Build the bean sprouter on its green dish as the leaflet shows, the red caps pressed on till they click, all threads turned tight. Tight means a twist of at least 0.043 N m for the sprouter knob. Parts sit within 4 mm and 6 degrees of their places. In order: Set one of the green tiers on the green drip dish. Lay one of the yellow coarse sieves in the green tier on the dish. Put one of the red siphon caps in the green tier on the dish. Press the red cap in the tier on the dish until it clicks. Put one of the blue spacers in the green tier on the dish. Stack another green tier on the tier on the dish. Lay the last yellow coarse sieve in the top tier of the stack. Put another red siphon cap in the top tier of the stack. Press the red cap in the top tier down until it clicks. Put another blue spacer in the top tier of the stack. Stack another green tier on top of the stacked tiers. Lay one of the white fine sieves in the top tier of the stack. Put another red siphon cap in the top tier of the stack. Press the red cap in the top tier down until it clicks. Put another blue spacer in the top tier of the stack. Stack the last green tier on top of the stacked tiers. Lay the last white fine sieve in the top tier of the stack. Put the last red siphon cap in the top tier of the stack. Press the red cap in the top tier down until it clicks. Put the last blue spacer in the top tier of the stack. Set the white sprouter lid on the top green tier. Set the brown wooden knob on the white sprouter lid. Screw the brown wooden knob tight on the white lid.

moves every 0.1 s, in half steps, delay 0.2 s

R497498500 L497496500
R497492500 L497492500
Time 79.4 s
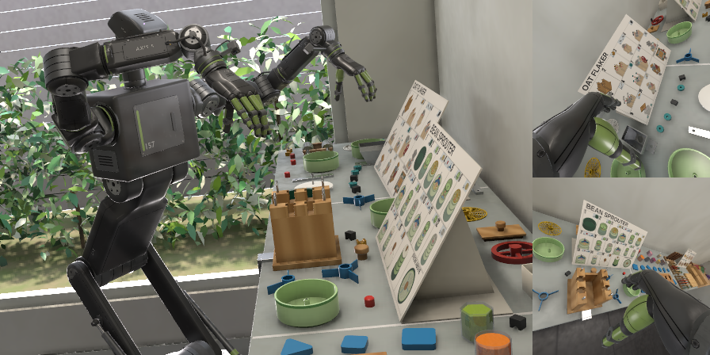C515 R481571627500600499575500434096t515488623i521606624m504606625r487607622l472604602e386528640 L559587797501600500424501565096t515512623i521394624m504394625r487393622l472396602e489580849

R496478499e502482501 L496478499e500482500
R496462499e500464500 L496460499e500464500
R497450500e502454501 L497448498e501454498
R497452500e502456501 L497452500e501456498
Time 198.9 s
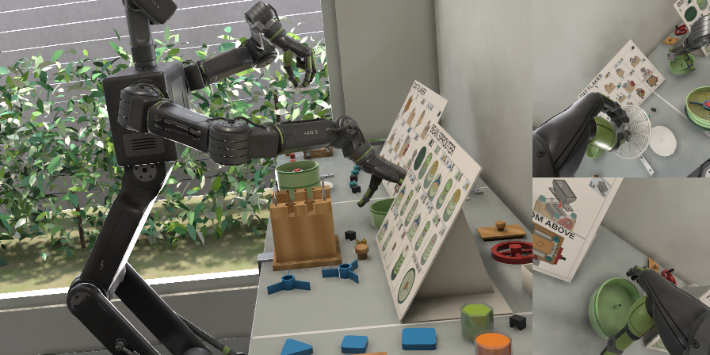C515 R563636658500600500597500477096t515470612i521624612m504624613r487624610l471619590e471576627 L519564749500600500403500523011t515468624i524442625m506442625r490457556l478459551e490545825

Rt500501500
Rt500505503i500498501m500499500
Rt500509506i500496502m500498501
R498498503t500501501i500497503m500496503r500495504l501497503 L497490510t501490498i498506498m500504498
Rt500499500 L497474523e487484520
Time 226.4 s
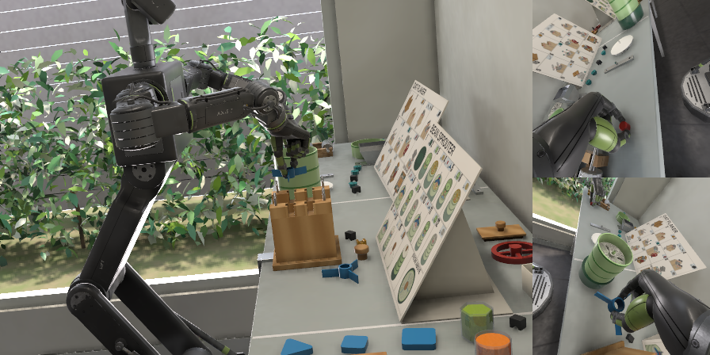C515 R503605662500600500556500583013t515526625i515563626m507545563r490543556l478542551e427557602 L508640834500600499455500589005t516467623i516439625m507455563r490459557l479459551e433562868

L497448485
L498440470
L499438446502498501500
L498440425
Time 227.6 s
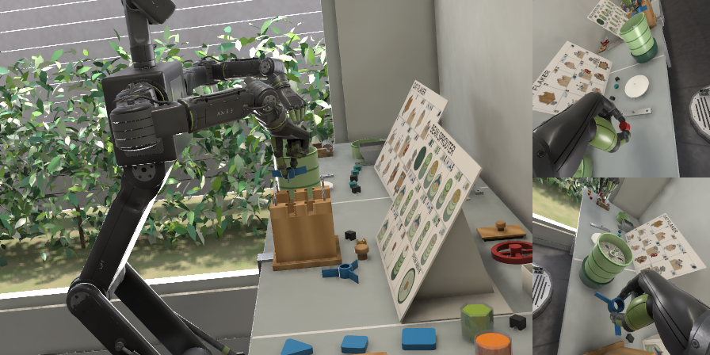C515 R503605662500600500556500583013t515525625i515563626m507545563r490543556l478542551e427557602 L508606795500600500450500587005t515467624i516439624m507455563r490457556l478458550e440561866

L496444411499496502500e574488467
L499444410e576480461
Re500496500 L498454408500496500500e580480453
L498464402e585476440
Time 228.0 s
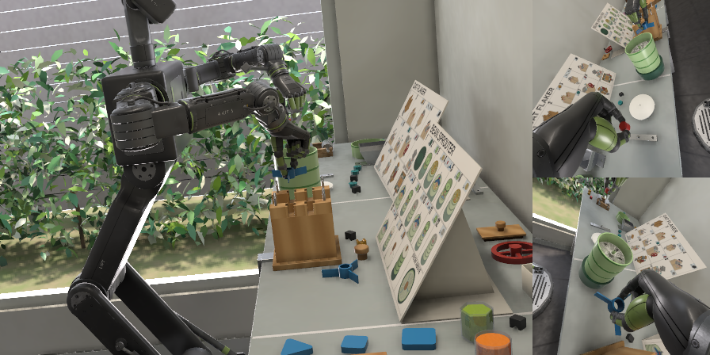C515 R503605661500600500556500583013t515525625i515563626m507545563r490543556l478542551e427557602 L508594776500600500448500586005t515467624i516439624m507455563r490457556l478458550e455558861

L499478398498496499500
L499494398498496499500
L497500396500496500500t502491498
L497506396500496500500
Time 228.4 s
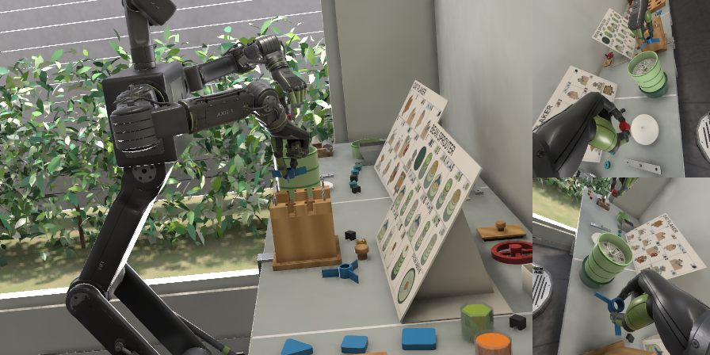C515 R503605661500600500556500583013t515525625i515563626m507545563r490543556l478542551e427557602 L509588754500600500446500584005t515467624i516439624m507455563r490457556l478458550e473553848

L497510396498496499500
L497512399498496499500
L497514399498496499500e545490403
L499516400498496499500
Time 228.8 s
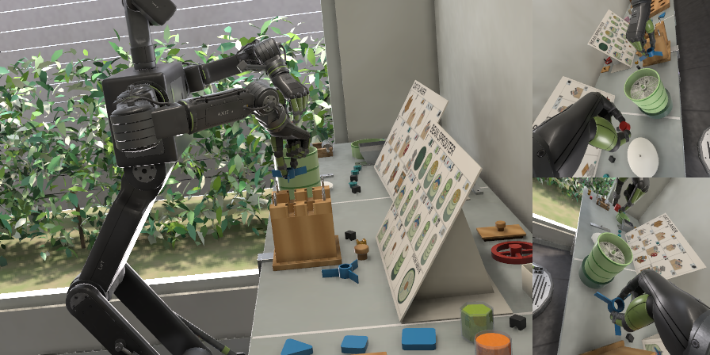C515 R503605661500600500556500583013t515525625i515563626m507545563r490543556l478542551e427557602 L509589730500600500444500583005t516467624i516439624m507455563r490457556l478458550e489550829

L499514403498496499500
L496514411
L497508432498498499500
L498506453
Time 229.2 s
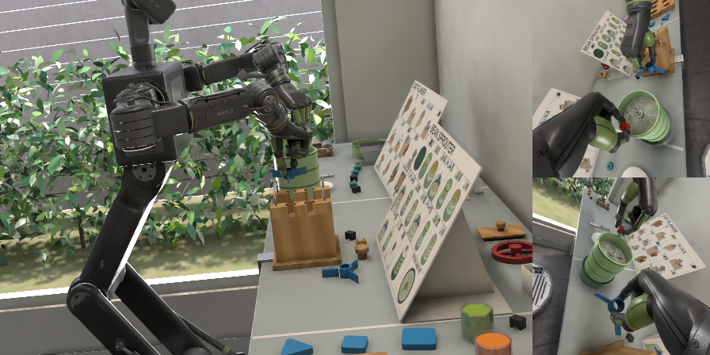C515 R503605661500600500556500583013t515525625i515563626m507545563r490543556l478542551e427557602 L509593707500600500441500581005t516467624i516439624m507455563r490457556l478458550e498549807

R498496503498498499500 L499502479
hold
R499498504500500500500 L498498503
R498498503 L498498503500498500500
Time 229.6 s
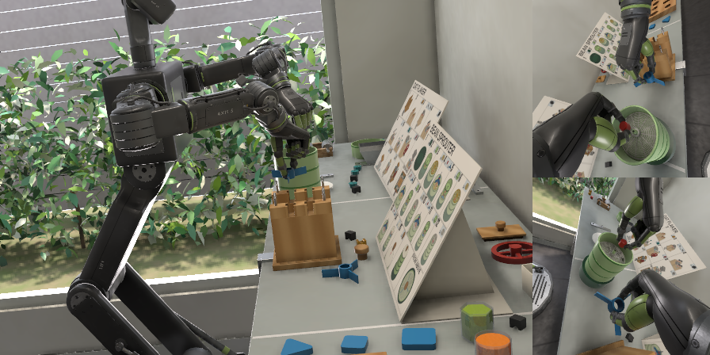C515 R503605661500600500556500583013t515525625i515563626m507545563r490543556l478542551e427557602 L509594698500600500441500581005t516467624i516439624m507455563r490457556l478458550e499550796

hold
hold
hold
Lt500491497
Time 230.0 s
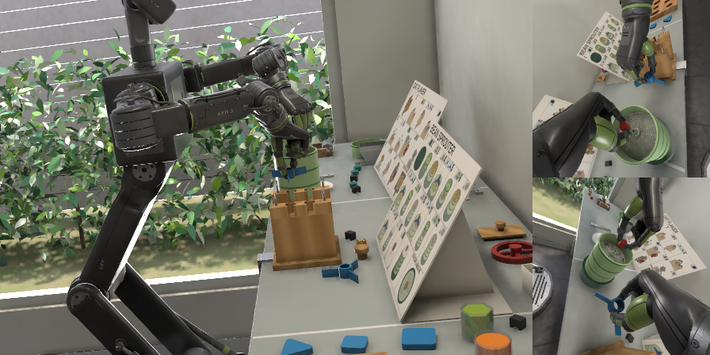C515 R503605661500600500556500583013t515525625i515563626m507545563r490543556l478542551e427557602 L509595699500600500440500580005t516467624i516439624m507455563r490457556l478458550e499550795

hold
L498498506
hold
hold
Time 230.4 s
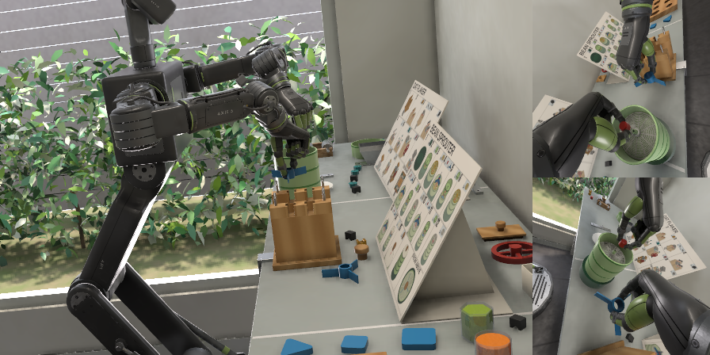C515 R503605661500600500556500583013t515525625i515563626m507545563r490543556l478542551e427557602 L509594699500600500440500580005t516467624i516439624m507455563r490457556l478458550e499550795

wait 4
L495514504
L494532505
L494532505
L498522503
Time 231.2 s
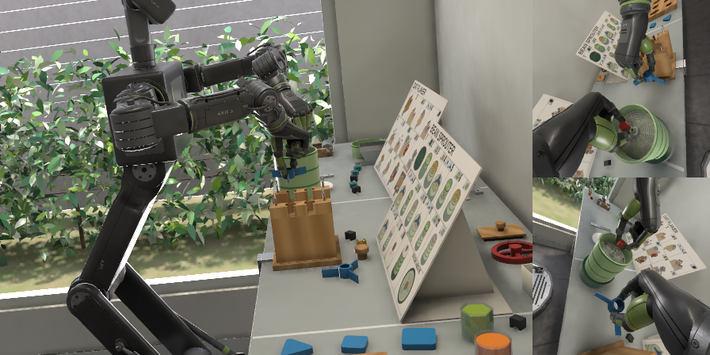C515 R503605661500600500556500583013t515525625i515563626m507545563r490543556l478542551e427557602 L508597699500600500440500580005t515467624i516439624m507455563r490457556l478458550e499551796

L498518503
L498512503e500500500
L499506502
hold
